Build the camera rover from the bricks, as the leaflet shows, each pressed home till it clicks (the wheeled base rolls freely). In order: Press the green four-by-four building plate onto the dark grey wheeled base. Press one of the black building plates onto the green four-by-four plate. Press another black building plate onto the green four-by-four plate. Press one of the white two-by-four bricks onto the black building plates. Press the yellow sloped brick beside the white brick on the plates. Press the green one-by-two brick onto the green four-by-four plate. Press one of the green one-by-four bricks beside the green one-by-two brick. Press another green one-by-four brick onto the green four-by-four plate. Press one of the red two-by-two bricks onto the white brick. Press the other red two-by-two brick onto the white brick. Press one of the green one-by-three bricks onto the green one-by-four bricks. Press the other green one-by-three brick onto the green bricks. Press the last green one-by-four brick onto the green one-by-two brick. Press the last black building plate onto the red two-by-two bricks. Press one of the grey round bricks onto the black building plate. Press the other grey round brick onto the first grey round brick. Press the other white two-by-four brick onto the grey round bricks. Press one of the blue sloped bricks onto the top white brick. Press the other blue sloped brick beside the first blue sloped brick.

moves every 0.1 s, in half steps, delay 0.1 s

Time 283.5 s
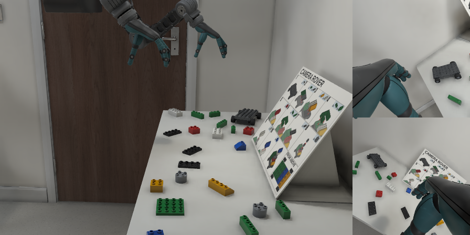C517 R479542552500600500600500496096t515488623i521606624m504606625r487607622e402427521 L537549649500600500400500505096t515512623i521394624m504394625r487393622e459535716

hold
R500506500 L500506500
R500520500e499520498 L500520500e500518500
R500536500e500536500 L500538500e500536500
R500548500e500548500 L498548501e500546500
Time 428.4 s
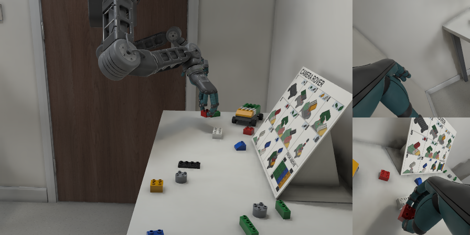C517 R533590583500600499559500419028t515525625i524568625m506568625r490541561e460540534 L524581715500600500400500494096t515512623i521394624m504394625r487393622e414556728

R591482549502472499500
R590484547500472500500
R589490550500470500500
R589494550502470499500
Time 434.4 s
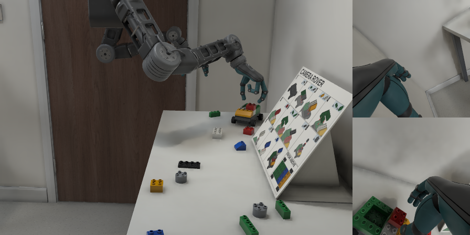C517 R576583601500600500588500453049t515515624i524578625m507579625r490540566e489543551 L524581715500600500400500494096t515512623i521394624m504394625r487393622e414556728

R469510396
R473532405500504500500
R475552417500504500500
R481556439
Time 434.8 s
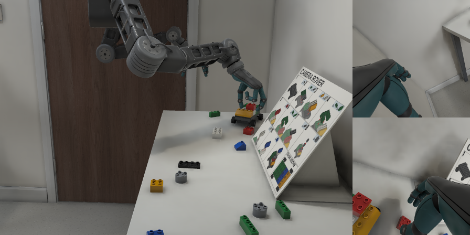C517 R570587580500600500587500450049t515515624i524578625m507579625r490540566e478537537 L524581715500600500400500494096t515512623i521394624m504394625r487393622e413556728

R489546459500502500500e480490482
R496526482e493494492
hold
R500502500
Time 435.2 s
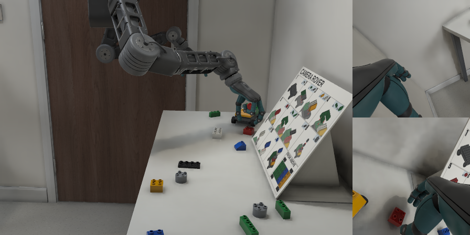C517 R568595573500600500586500449049t515515624i524578625m507579625r490540566e473535532 L524581715500600500400500494096t515512623i521394624m504394625r487393622e414556728

hold
R501504502
R508516510
R515532516
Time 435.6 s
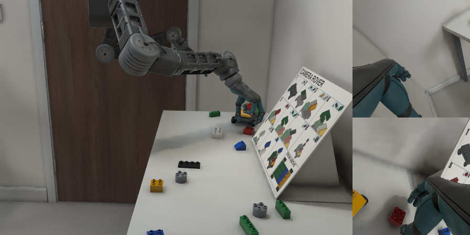C517 R568596573500600500586500449049t515515624i524578625m507579625r490540566e473535532 L524581715500600500400500494096t515512623i521394624m504394625r487393622e414556728

R511540513
R504536505
R497528499
R497520499
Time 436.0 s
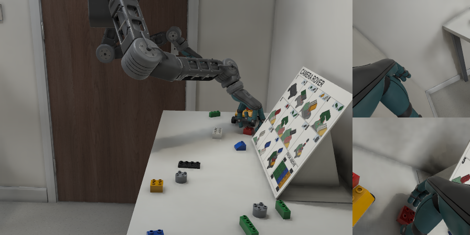C517 R570603575500600500586500449049t515515624i524578625m507579625r490540566e474538537 L524581715500600500400500494096t515512623i521394624m504394625r487393622e414556728

R500510500
hold
hold
hold
hold
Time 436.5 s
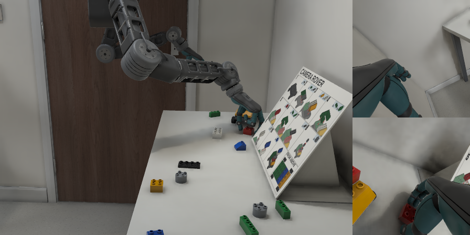C517 R570605575500600500586500449049t515515624i524578625m507579625r490540566e474539537 L524581715500600500400500494096t515512623i521394624m504394625r487393622e413556728

hold
R500498500
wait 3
Rt500505500i500495500m500495500
hold
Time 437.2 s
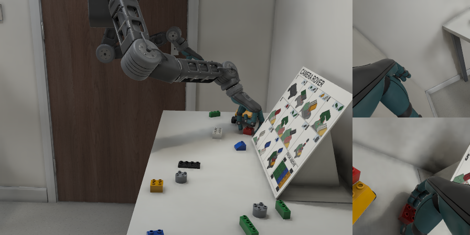C517 R570605575500600500586500449049t515515624i524578625m507579625r490540566e474539537 L524581715500600500400500494096t515512623i521394624m504394625r487393622e413556728

Ri500495500m500495500
Rt500504500i500495500m500495500
Rt500504500i500495500m500495500
Rt500504500i500495500m500495500
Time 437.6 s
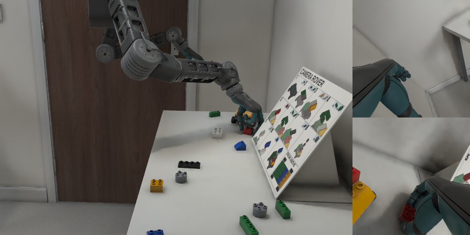C517 R570605575500600500586500449037t515520624i524572625m507572625r490540566e474539537 L524581715500600500400500494096t515512623i521394624m504394625r487393622e413556728

Rt500504500i500495500m500495500
Rt500504500i500495500m500495500
Rt500501500i500499500m500499500
Rt500505499i500499499m500499499r500500498
R500500500r500500497
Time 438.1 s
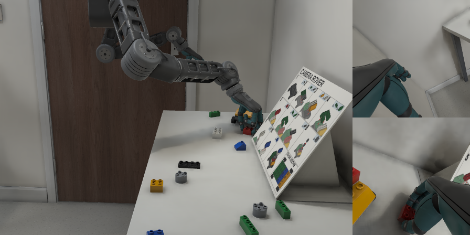C517 R570605575500600500586500449029t515523625i524567626m507567626r490540566e474539537 L524581715500600500400500494096t515512623i521394624m504394625r487393622e413556728

Rt500507499i500497499m500496499
R500486500t500505499i500496500r500500497
R500462500
R501438504500492500500
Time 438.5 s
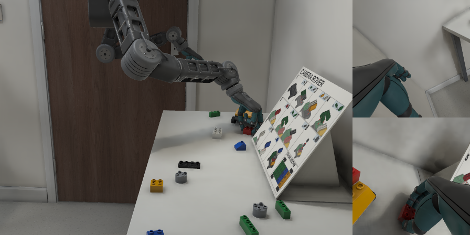C517 R570604575500600500586500449028t515524624i524567625m507567626r490540563e474539537 L524581715500600500400500494096t515512623i521394624m504394625r487393622e413556728

R503420514500480500500e508466469
R502422523500468500500e509460467
R502438529500462500500
R499460530500462500500
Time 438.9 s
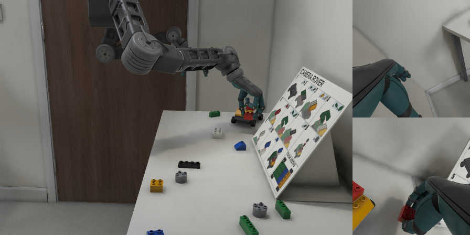C517 R570589578500600500592500460028t515523624i524566626m507567626r490540561e475533531 L524581715500600500400500494096t515512623i521394624m504394625r487393622e413556728

R499474532503462501500t501506499r500501499
R501482530503460501500
R502486527500460500500
R502490527500462500500
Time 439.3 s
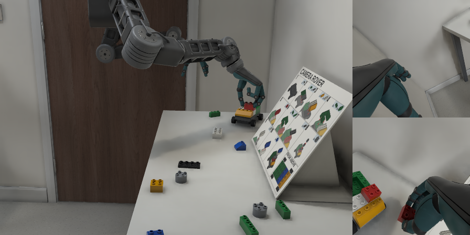C517 R570582584500600500599500488028t515523625i524566626m507567626r490541561e476528528 L524581715500600500400500494096t515512623i521394624m504394625r487393622e414556728

R501494530502462499500
R501496530502460499500
R501498530500460500500
R501498530501462502500
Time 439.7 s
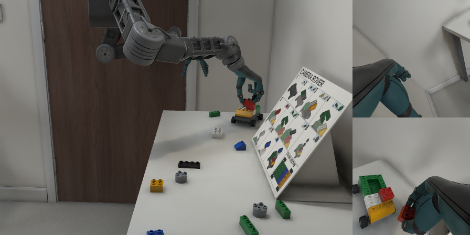C517 R570581590501600500599500516028t515523625i524566626m507567626r490541560e477525527 L524581715500600500400500494096t515512623i521394624m504394625r487393622e414556728

R501500530501462502500
R501500530502462499500
R501500530502460499500
R499500530501460502500
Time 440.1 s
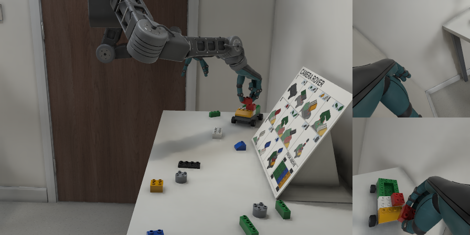C517 R570581597500600500590500543028t515523625i524566626m507567626r490541560e480524527 L524581715500600500400500494096t515512623i521394624m504394625r487393622e414556728

R501500530500462500500
R501500530502462499500
R500500528500460500500
R501500530500460500500
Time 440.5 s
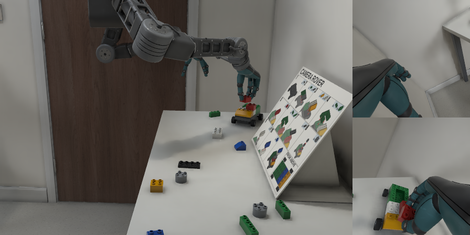C517 R570581603500600500575500567028t515523625i524566626m507567626r490541560e484524529 L524581715500600500400500494096t515512623i521394624m504394625r487393622e414556728

R501502530501462502500
R500506528501466502500
R500506522500472500500
R500506513502482499500
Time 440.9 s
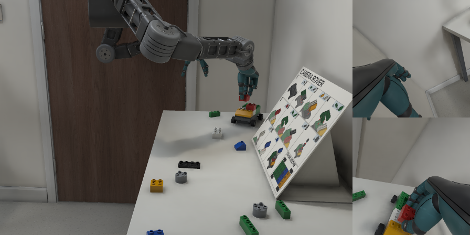C517 R570581609500600500554500584028t515523625i524566626m507567626r490541560e489525533 L524581715500600500400500494096t515512623i521394624m504394625r487393622e414556728

hold
hold
R498500501
hold
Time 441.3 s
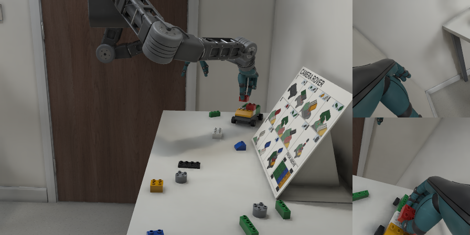C517 R570582611500600501547499588028t515523625i524566626m507567626r490541560e491526534 L524581715500600500400500494096t515512623i521394624m504394625r487393622e414556728

R499504503
R498512505498504501500
R496522508498506501500
R498528505
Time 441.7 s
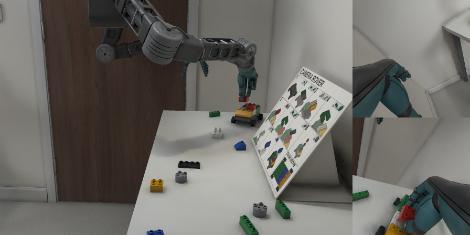C517 R570583611500600500548500588028t515523625i524566626m507567626r490541560e490526534 L524581715500600500400500494096t515512623i521394624m504394625r487393622e414556728

R500526500
R503520497
R504514499
R502510499
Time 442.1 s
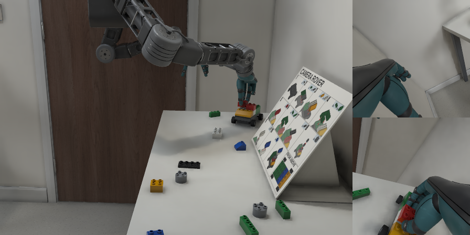C517 R570588611500600500549500587028t515523625i524566626m507567626r490541560e490528536 L524581715500600500400500494096t515512623i521394624m504394625r487393622e414556728

R500506500
R500504500
hold
hold
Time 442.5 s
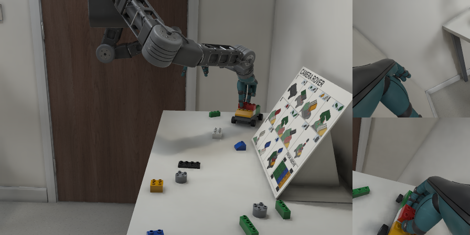C517 R570590611500600500549500587028t516523624i524566626m507567626r490541560e490528536 L524581715500600500400500494096t515512623i521394624m504394625r487393622e414556728

hold
hold
R496510500t502509499i499496499
R494516500t503516497i498492498m499493498
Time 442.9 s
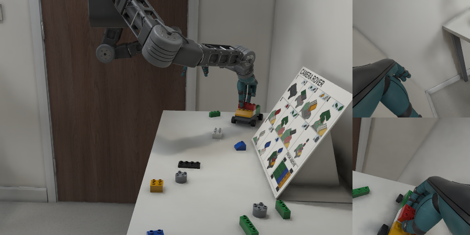C517 R571590611500600500549500587028t516523624i524566626m507566626r490541560e490528536 L524581715500600500400500494096t515512623i521394624m504394625r487393622e414556728

R493522498t503524493i498488496m499489496r500501499
R490524497t503526492i498487496m499488496r500501498
R490522497r500501497
Rt501525492m499488495
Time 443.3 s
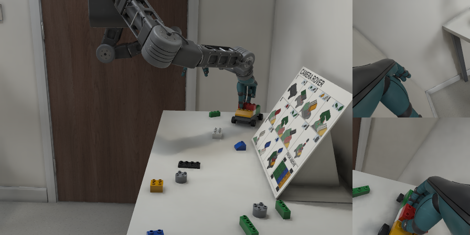C517 R570591612501600500549499587026t516525624i523566625m506566625r490542559e490529536 L525581715500600500400500494096t515512623i521394624m504394625r487393622e413556728

R493516498r500501498
R497512499
R497508499
R499504498
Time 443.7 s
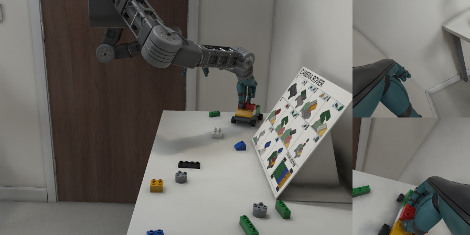C517 R570591612500600500549500587026t515525624i523565625m506566625r490543557e490529536 L524581715500600500400500494096t515512623i521394624m504394625r487393622e413556728

hold
hold
hold
Rt501513497i500494498m500494498
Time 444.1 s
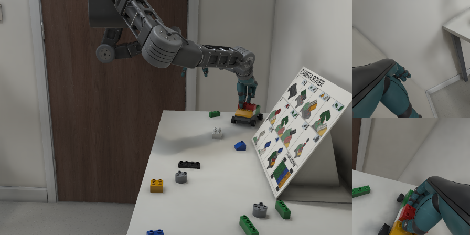C517 R570591611500600500549500587026t515525624i523565625m506566625r490543556e490529536 L524581715500600500400500494096t515512623i521394624m504394625r487393622e414556728

R499502498t499500500i500499500m500499500
Rt500498500i500502500m500502500
R500500500t500496500i499504500m500504500
R500492500t500492500i500511500m500511500r500499502
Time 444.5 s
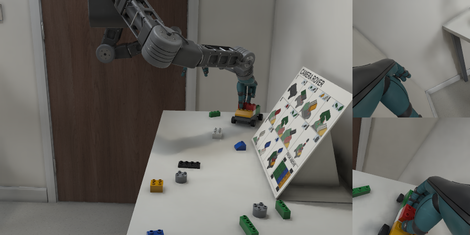C517 R570591611500600500549500587029t515522625i523566625m506567625r490543556e490529536 L524581715500600500400500494096t515512623i521394624m504394625r487393622e414556728

R500484500t500492500i500512500m500510500r500499505
R502476499t500496500i501508500r500499505
R502474499i501502500m500502500r500499505
R500482500t500501500r500499504
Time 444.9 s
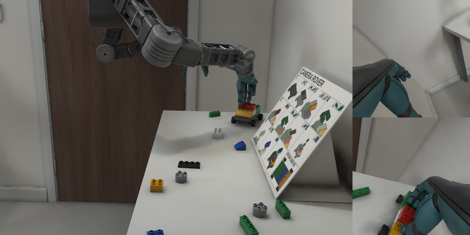C517 R570588611500600500549500587048t515515624i523578625m506577625r490542561e490528536 L524581715500600500400500494096t515512623i521394624m504394625r487393622e414556728

R500492500t500501500i500499500r500499504
hold
Rr500499501
R501500504
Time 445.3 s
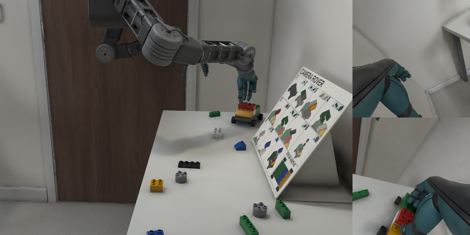C517 R570586611500600500549500587047t515516624i524578625m506578625r490541566e490527535 L524581715500600500400500494096t515512623i521394624m504394625r487393622e414556728

R508498516
R517498528
R518496532e523504521
R516498526e519500516
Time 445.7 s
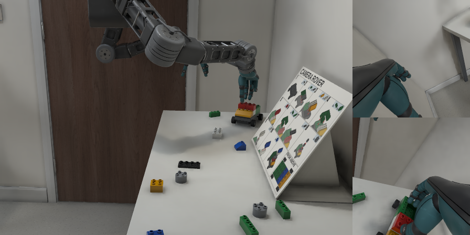C517 R573585615500600500549500587047t515516624i524578625m506578625r490540566e492528537 L524581715500600500400500494096t515512623i521394624m504394625r487393622e414556728

R509502514
R501510504
R496518501
R496524500
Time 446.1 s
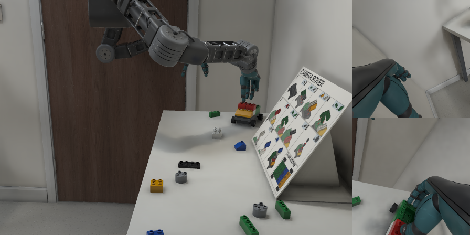C517 R574586618500600500549500587047t515516624i524578625m506578625r490540566e495529540 L524581715500600500400500494096t515512623i521394624m504394625r487393622e413556728

R496522500
R490526497
R489528498
R486530497
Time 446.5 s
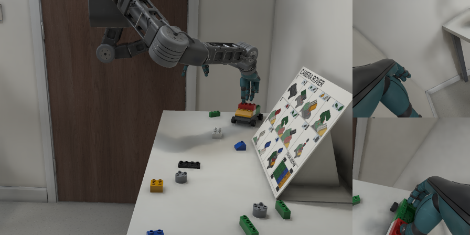C517 R574587618500600499550500587047t516516624i524578625m506578625r490540566e495529540 L525581715500600500400500494096t515512623i521394624m504394625r487393622e413556728

R486532497t498500500
Rt498501501
R489524498
R491518499
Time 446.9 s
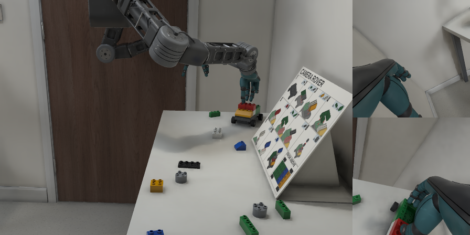C517 R574587618500600499550502587047t516516624i524578625m506578625r490540566e495529541 L525581715500600500400500494096t515512623i521394624m504394625r487393622e413556728

R496512500
R498508501
R498502501
R500498500
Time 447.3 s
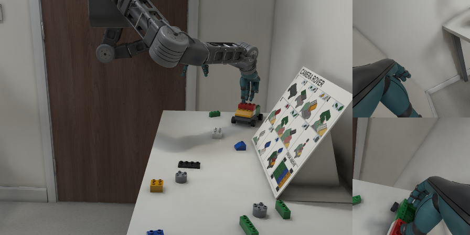C517 R574587618499600499550501587046t515516625i524578625m506578625r490540566e495529541 L524581715500600500400500494096t515512623i521394624m504394625r487393622e413556728

R499492498
R500486500
R500488500
Rt501500499
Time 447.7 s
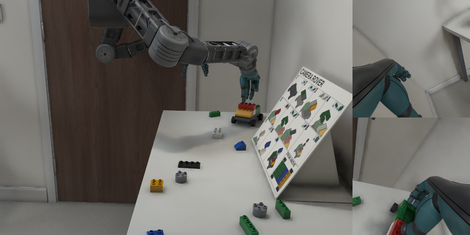C517 R574585618500600500549500587046t514517625i524578625m506578625r490540566e495529540 L524581715500600500400500494096t515512623i521394624m504394625r487393622e414556728

hold
hold
R500494500t500499500
R500486500
R500468500500498500500
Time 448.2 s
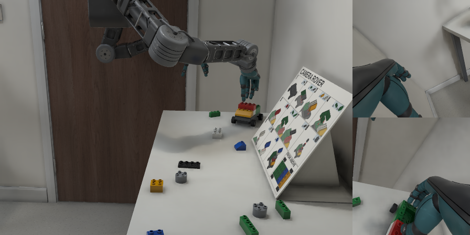C517 R574585618500600500549500587046t515517624i524578625m506578625r490540566e495528540 L524581715500600500400500494096t515512623i521394624m504394625r487393622e413556728

R494458502500494500500
R484468508500482500500
R471490515500470500500
R465506520502464499500
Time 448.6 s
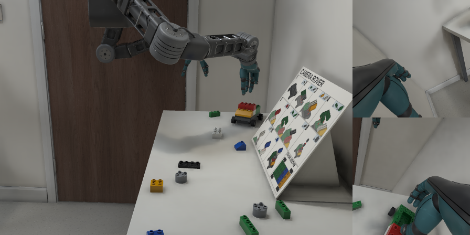C517 R572578618500600500544500590047t515516624i524578625m506578625r490540566e496526539 L524581715500600500400500494096t515512623i521394624m504394625r487393622e413556728

R464514518501464502500
R463516516501464502500
R464514518500464500500
R464510518500462500500
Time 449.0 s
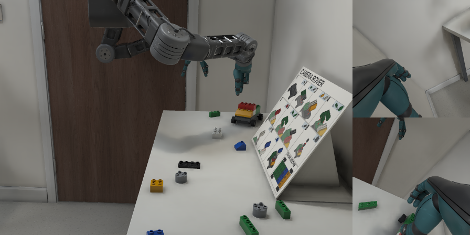C517 R565580622500600500520500598047t515516624i524578625m506578625r490540566e496527540 L524581715500600500400500494096t515512623i521394624m504394625r487393622e413556728

R464508518501462502500
R466506517501464502500
R466504517500464500500
R464506518500464500500
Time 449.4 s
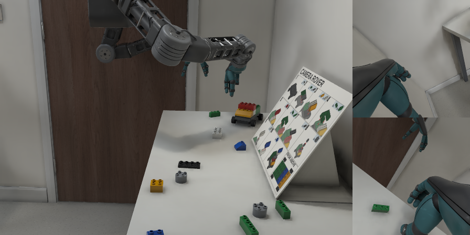C517 R557582626500600500493500600047t515516624i524578625m506578625r490540566e497528542 L524581715500600500400500494096t515512623i521394624m504394625r487393622e413556728

R464514518500464500500
R464530518501464502500
R466546517501466502500
R471554513500472500500
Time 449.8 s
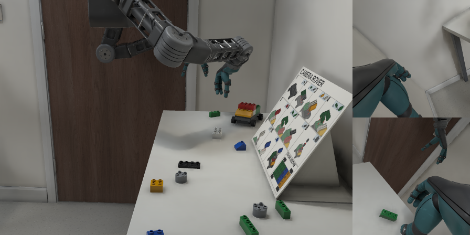C517 R550585629500600500467500594047t515516624i524578625m506578625r490540566e499530545 L524581715500600500400500494096t515512623i521394624m504394625r487393622e413556728

R480548510500480500500
R489530504500488500500
hold
hold
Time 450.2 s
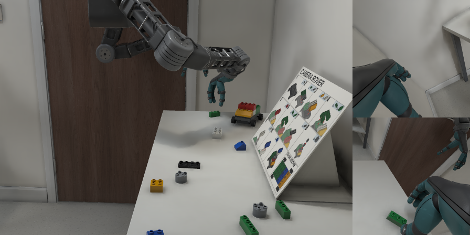C517 R545595632500600500452500588047t515516624i524578625m506578625r490540566e499533549 L524581715500600500400500494096t515512623i521394624m504394625r487393622e413556728

hold
R495518493500502500500t500505500i500495500m500495500
R489536489500504500500
R489542489i500495500m500495500
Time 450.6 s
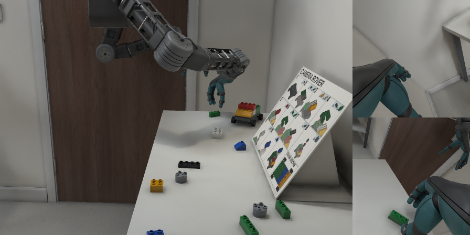C517 R545597631500600500453500588042t515518624i524575625m506575625r490540566e499534549 L524581715500600500400500494096t515512623i521394624m504394625r487393622e413556728

R497536497t500504500i500496500m500497500
R501528502t501507499i500496499m500497499e505502507
R501520502t500502500i500499500m500499500e504500505
Rt501508498i499495499m500495499r500500499
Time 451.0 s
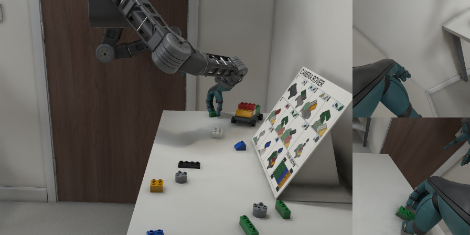C517 R544604630500600500454500589031t515525624i524569625m506571625r490540566e497535550 L524581715500600500400500494096t515512623i521394624m504394625r487393622e413556728

Rt500499500i500501500m500500501r500500501
Rt500498501r500500501
Ri501503501
Rt500503501i500497501m500495500
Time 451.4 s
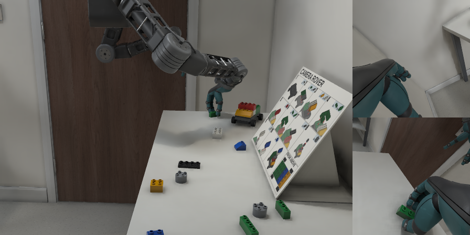C517 R544605630500600500454500589031t515525624i524570625m506570625r490540566e497535550 L524581715500600500400500494096t515512623i521394624m504394625r487393622e413556728

Rt500505500
Rt500506500i500495500m500494500
Rt500505500i500494500m500495500
Rt500504500i500494500m500495500
